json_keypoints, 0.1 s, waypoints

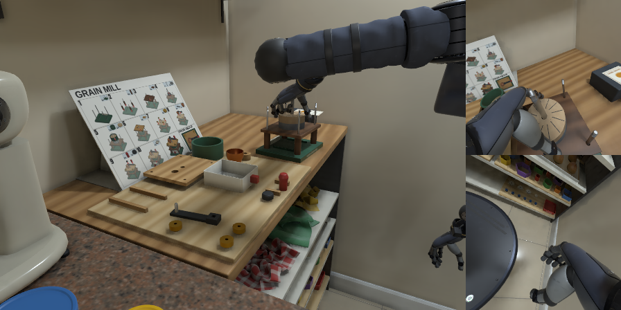R 96 -290 488, -37 0 -93, 93 0 -37, 60, tips 15 9 125, 21 84 126, 4 85 125, -12 85 122, -28 87 109. L 566 68 1032, 12 -35 -93, -94 -34 0, 96, tips 15 12 123, 24 -106 124, 6 -106 126, -10 -40 66, -22 -39 59. Camera -155 956 1308, 71 -61 -35, -65 -76 -1
{"right": {"points": [140.4, -290.6, 599.0, 58.5, -290.3, 502.5, 133.1, -290.4, 472.7], "thumb": [15.0, 9.2, 124.5], "index": [21.0, 84.4, 125.7], "middle": [4.1, 84.7, 125.4], "ring": [-12.4, 84.9, 121.7], "little": [-27.5, 86.7, 109.4]}, "left": {"points": [551.3, 109.5, 1143.3, 511.0, 48.5, 1031.9, 620.2, 87.7, 1031.3], "thumb": [15.2, 12.2, 123.0], "index": [23.6, -106.0, 124.2], "middle": [6.3, -105.7, 125.6], "ring": [-10.0, -40.3, 65.5], "little": [-21.8, -39.2, 59.1]}}

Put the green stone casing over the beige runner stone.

{"right": {"points": [140.5, -290.5, 598.5, 58.7, -290.7, 502.0, 133.1, -290.3, 472.2], "thumb": [15.2, 9.0, 124.5], "index": [21.0, 83.7, 125.6], "middle": [4.0, 84.2, 125.4], "ring": [-12.5, 85.4, 121.7], "little": [-27.5, 86.5, 109.4]}, "left": {"points": [551.4, 109.5, 1158.2, 511.2, 48.5, 1046.8, 620.3, 87.7, 1046.2], "thumb": [15.0, 11.8, 123.3], "index": [23.6, -105.1, 124.3], "middle": [6.2, -105.9, 125.6], "ring": [-10.0, -40.7, 65.7], "little": [-21.6, -39.2, 59.2]}}
